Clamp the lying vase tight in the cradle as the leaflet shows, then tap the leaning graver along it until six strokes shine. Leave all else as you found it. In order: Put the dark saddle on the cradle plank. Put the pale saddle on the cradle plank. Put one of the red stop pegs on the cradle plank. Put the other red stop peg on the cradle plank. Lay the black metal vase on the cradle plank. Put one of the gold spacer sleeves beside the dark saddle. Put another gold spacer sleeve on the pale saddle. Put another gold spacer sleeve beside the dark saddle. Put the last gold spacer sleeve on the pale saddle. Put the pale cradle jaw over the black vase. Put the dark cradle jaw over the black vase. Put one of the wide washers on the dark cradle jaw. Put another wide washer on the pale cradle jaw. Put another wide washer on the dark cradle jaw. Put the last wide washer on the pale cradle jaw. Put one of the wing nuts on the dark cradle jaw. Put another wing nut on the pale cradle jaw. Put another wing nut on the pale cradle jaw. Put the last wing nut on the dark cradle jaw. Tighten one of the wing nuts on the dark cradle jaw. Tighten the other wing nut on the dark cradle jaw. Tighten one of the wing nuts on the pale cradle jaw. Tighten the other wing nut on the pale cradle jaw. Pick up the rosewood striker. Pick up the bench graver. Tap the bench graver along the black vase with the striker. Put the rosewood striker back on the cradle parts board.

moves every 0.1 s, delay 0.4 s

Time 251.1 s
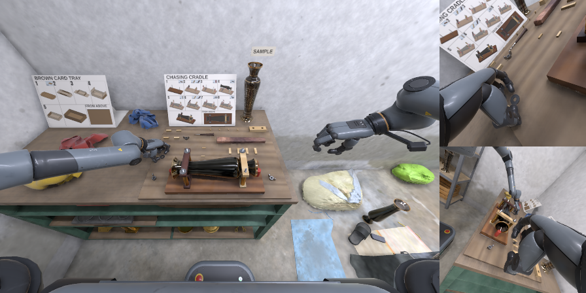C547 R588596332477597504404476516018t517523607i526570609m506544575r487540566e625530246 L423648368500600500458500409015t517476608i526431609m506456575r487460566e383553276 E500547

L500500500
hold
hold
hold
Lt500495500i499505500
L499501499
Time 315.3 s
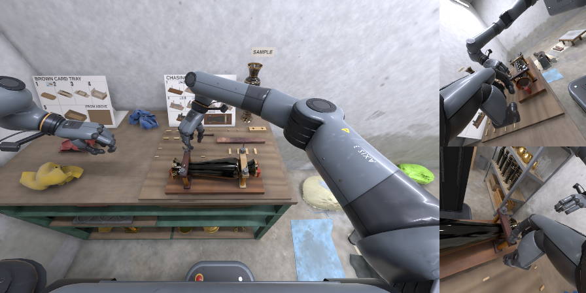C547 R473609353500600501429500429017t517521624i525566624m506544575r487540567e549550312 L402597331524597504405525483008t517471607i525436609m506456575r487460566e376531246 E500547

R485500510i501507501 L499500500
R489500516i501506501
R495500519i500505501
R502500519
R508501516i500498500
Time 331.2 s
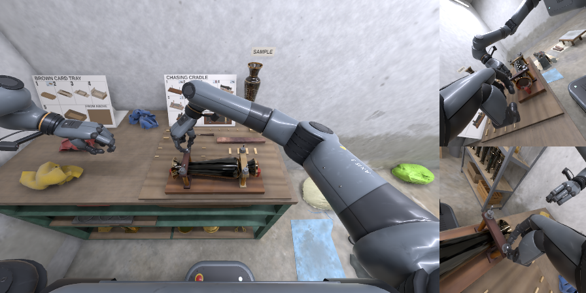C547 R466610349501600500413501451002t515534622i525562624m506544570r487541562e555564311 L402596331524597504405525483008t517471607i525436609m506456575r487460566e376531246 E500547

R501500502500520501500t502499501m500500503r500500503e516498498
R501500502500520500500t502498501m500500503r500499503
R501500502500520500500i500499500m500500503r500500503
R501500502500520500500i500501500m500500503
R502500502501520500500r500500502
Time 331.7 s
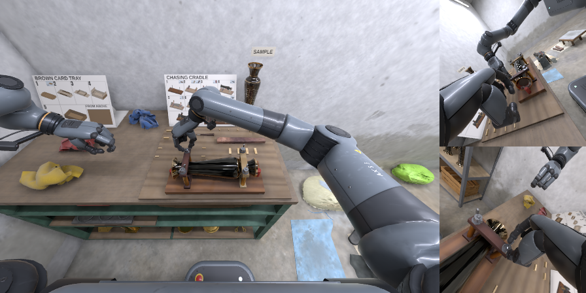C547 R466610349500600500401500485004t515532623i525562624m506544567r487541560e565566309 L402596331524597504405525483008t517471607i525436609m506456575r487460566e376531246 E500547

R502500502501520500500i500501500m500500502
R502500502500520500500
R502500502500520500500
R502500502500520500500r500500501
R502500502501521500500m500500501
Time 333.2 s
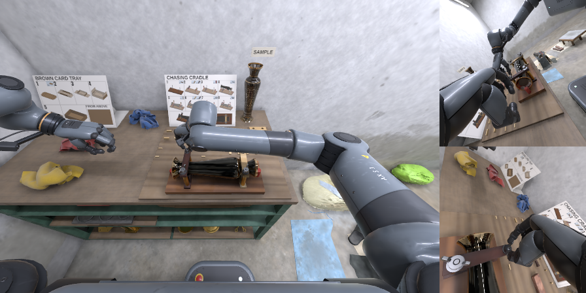C547 R466610349499600500428500569005t511531623i525562624m506544574r487541566e572569307 L402596331524597504405525483008t517471607i525436609m506456575r487460566e376531246 E500547

R504500503501508499500
R504500503501508499500
R504500503500509499500
R504500503500509499500
R504500503500508499500
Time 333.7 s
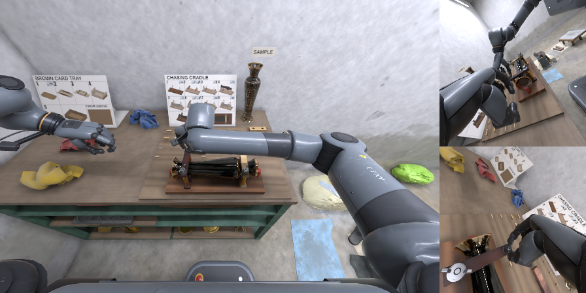C547 R467610349499600499437500578005t510531623i525562625m506544574r487541566e571569308 L402596331524597504405525483008t517471607i525436609m506456575r487460566e376531246 E500547

R504500503500508499500
R501500500500500500500
hold
R501500500500499500500
hold
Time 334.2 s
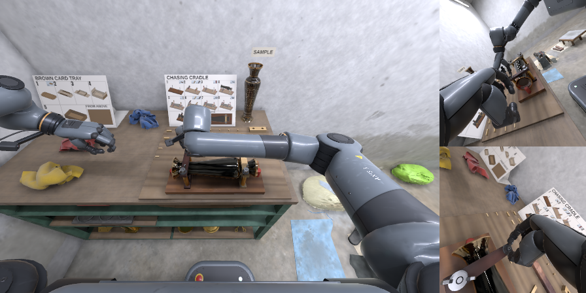C547 R466610349499600500446500584005t509532623i525562624m506544574r487541566e570570308 L402596331524597504405525483008t517471607i525436609m506456575r487460566e376531246 E500547

hold
R501500500500495500500t506499500
R501500500500488500500t505497500i500502500
R501500500500479500500t505494501i501506501m500500501r500500501
R500496500500474500500t504490501i501508500 L500500499
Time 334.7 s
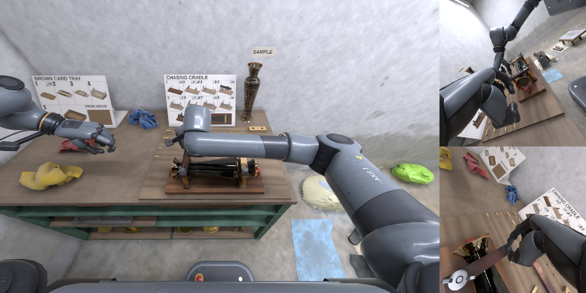C547 R466610348499600499445500583005t510532623i525562625m506544574r487541566e569570307 L402596331524597504405525483008t517471607i525436609m506456575r487460566e376531246 E500547

R500481499500482500500t504491501i501508500
R500466498500492500500t503493500e503479504
R500469494500489500500t501497500
R501480490500480500500t500499500 L500499500
R502490489500471500500
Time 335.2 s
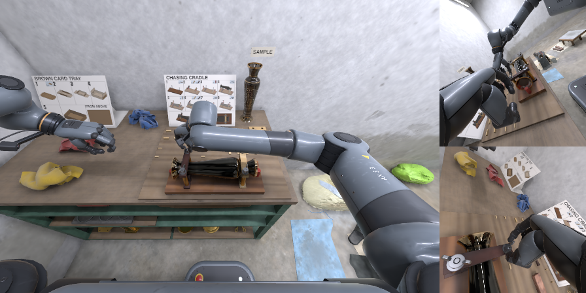C547 R466610348499600499427500569010t514529623i525565625m506544574r487541566e572568307 L402596331524597504405525483008t517471607i525436609m506456575r487460566e376531245 E500547

R502495490500465500500t500501500
R502499490500463500500
R501500488500463500500
R500501487500463499500 L500500500
R501501487500463499500
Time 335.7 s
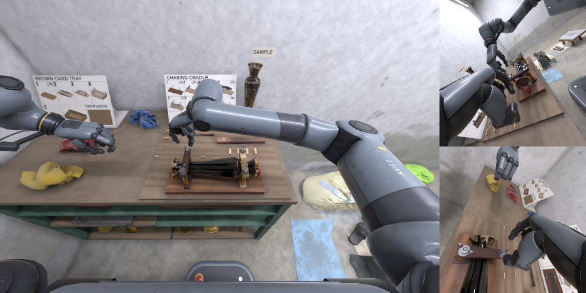C547 R467598345499600499407500537021t517521624i526572625m506544575r487541566e574561308 L402596331524597504405525483008t517471607i525436609m506456575r487460566e376531246 E500547

R501501486500462500500
R501501486500462500500
R501501487500462499500
R502502487500463499500
R501502487500463499500
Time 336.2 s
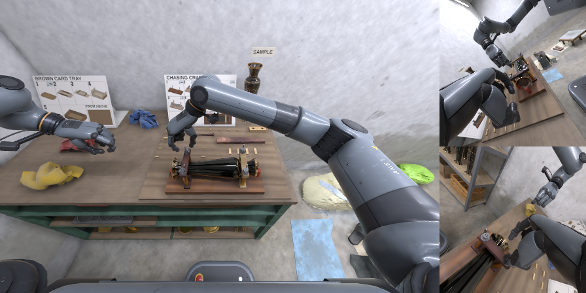C547 R467597339500600500405500470020t517521624i526572625m506544575r487541566e568561310 L402596331524597504405524483008t517471607i525436609m506456575r487460566e376531246 E500547

R501502487500463499500e469492501
R501503489500465499500e470491500
R501505492501469499500e476489499
R501508493501480499500e485491500
R501510494500490499500e496496499
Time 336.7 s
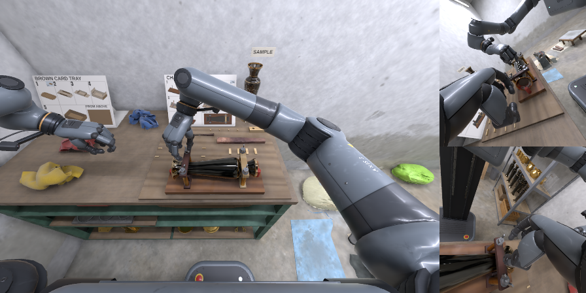C547 R468598332499600500447499415020t517521624i526572625m506544575r487541566e554561311 L402596331524597504405524483008t517471607i525436609m506456575r487460566e376531246 E500547

R502510496e499500500
R501508499500499500500
hold
hold
hold
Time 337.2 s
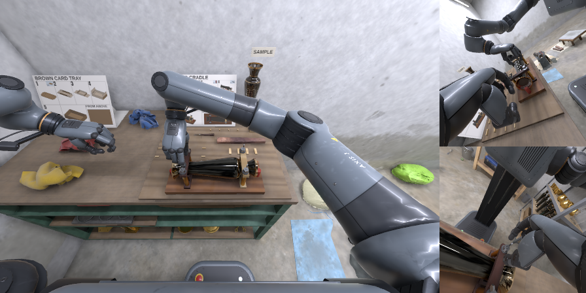C547 R469601327500600500490500401020t517521624i526572625m506544575r487541566e545557311 L402596331524597504405525483008t517471607i525436609m506456575r487460566e376531246 E500547

hold
hold
R500506500
R499511500500499499500e496498500
R497513499e495494500
R495512497e495496500
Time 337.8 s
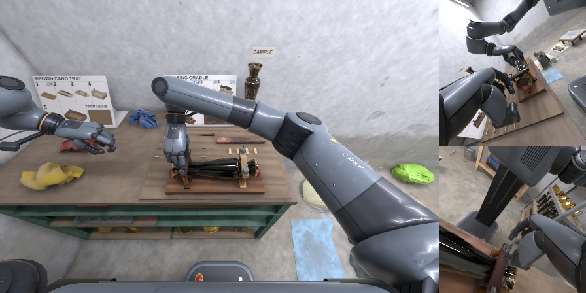C547 R469603327500600500491500400020t517521624i526572625m506544575r487541566e544557311 L402596331524597504405525483008t517471607i525436609m506456575r487460566e376531246 E500547

R491507496
R487502498
R485500503
R485500509
R487500513
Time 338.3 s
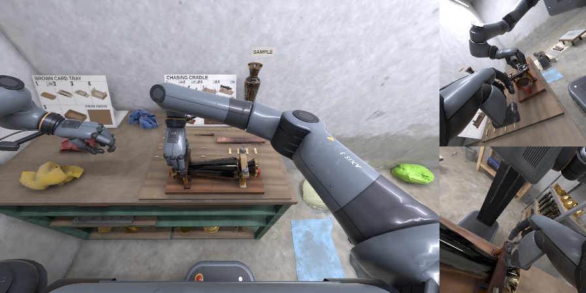C547 R467608326501600500491500400020t517521624i526572625m506544575r487541566e543556311 L402596331524597504405525483008t517471607i525436609m506456575r487460566e376531246 E500547

R492500516i500497500
R500500516i500495500
R507500514
R514500509i500494500
R517500503i500494499
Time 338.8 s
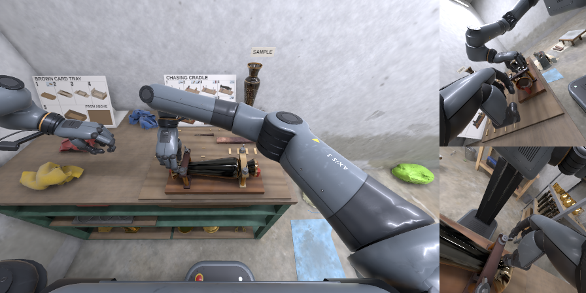C547 R460609329501600500492500400021t517521624i526575625m506544575r487541566e532556308 L402596331524597504405524483008t517471607i525436609m506456575r487460566e376531246 E500547

R518500497e526496507
R517500491e528491507 L501500500
R514500486e524493506
R509501483i500502501
R501501483i501504501
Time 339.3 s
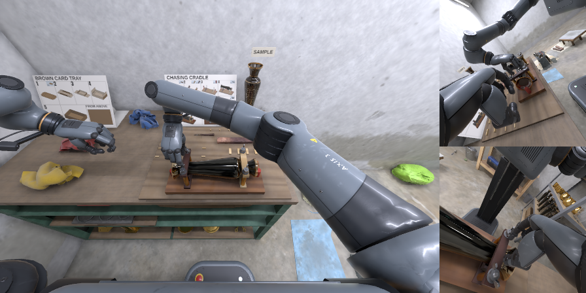C547 R464609334500600500491500400020t517521624i526571625m506544575r487541566e533555308 L402596331524597504405525483008t517471607i525436609m506456575r487460566e376531246 E500547

R494501486i501506501
R488500491i501506501
R484500496i501506501
R482500502 L499500499
R482500507i501504500
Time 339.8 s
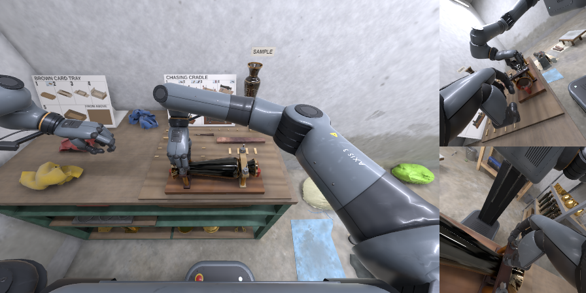C547 R469609328500600500491500400017t517521624i525566624m506544575r487541566e543553311 L402596331524597504405525483008t517471607i525436609m506456575r487460566e376531246 E500547

R486500512i500502500
R491500516i500499500
R498500517i500497500
R506500514i500495499 L501500501
R513500509i500493499
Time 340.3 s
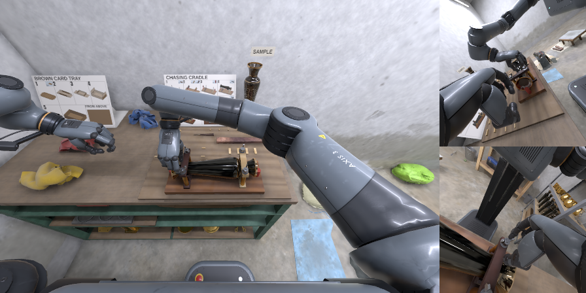C547 R462609327501600500492500400021t517522624i526575626m506544575r487541566e535553309 L402596331524597504405524483008t517471607i525436609m506456575r487460566e375531246 E500547

R516500505i499492499
R518500499i499492499e522499507
R519500493e528499507
R516501488e528499505
R511501484
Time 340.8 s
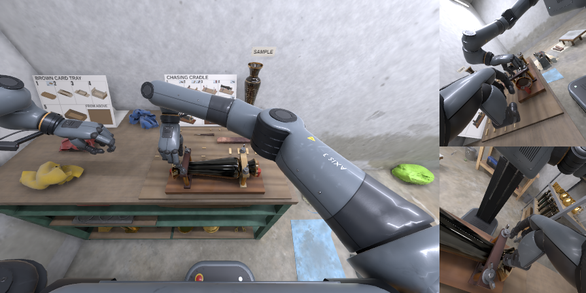C547 R462609334500600500491500400022t517521624i526576625m506544575r487541566e531553308 L402596331524597504405525483008t517471607i525436609m506456575r487460566e376531246 E500547

R503501483i500503501
R496501485i501505501
R489501489i501506501
R485500495i501506501
R482500501i501506501 L499500500
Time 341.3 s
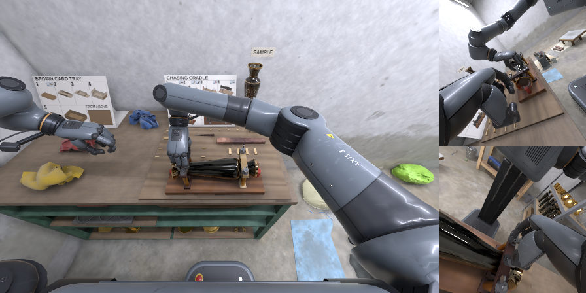C547 R469610330500600500491500400017t517521624i525565624m506544575r487541566e542554311 L402597331524597504405525483008t517471607i525436609m506456575r487460566e376532246 E500547

R482500506
R485500511
R489500515
R497500517i500497500
R504500515i500495499
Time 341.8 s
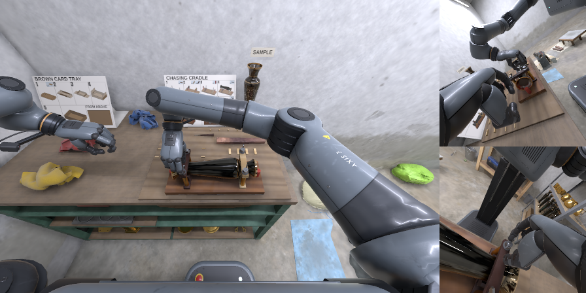C547 R464610326501600500492500400020t517522624i526571625m506544575r487541566e539554310 L402597331524597504405524483008t517471607i525436609m506456575r487460566e376532246 E500547

R511500511i500494499
R515500506i500493499
R518500501i500493499e522499507
R519500495e528498507
R518500489i500494499e529500506
